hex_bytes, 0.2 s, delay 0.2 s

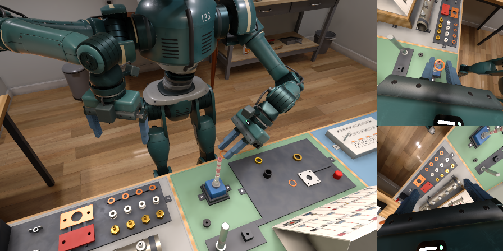R -165 397 398, -1 100 -1, 98 1 -18, 110. L 108 516 451, -66 71 -25, -34 1 94, 27. Base. Camera 1539, 0 68 74, 100 0 0

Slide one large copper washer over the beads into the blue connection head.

8008008008008008000008137FC812800800800CF5800800800
